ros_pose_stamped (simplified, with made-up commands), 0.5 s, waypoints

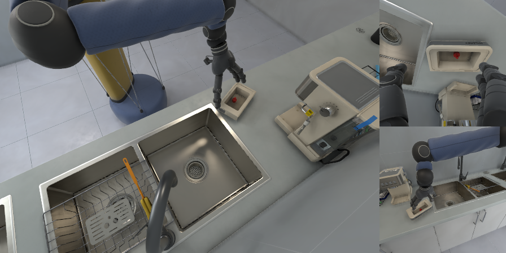R 784 -407 907, 42 -19 -89, 43 90 1, 152, tips 0 -92 176, 15 91 178, -15 91 178. Camera 722 -937 1485, -10 48 -87, 97 24 2
pose: {position: {x: 0.7838, y: -0.4065, z: 0.9068}, orientation: {x: 0.214, y: 0.947, z: -0.046, w: 0.234}}
gripper: {position: 0.1523}
thumb: {thumb_x: 0.0000, thumb_y: -0.0922, thumb_z: 0.1761}
index: {index_x: 0.0152, index_y: 0.0908, index_z: 0.1778}
middle: {middle_x: -0.0152, middle_y: 0.0906, middle_z: 0.1780}

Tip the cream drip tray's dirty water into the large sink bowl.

pose: {position: {x: 0.8164, y: -0.3728, z: 0.8718}, orientation: {x: 0.187, y: 0.951, z: -0.046, w: 0.241}}
thumb: {thumb_x: 0.0000, thumb_y: -0.0930, thumb_z: 0.1760}
index: {index_x: 0.0152, index_y: 0.0907, index_z: 0.1778}
middle: {middle_x: -0.0152, middle_y: 0.0908, middle_z: 0.1780}
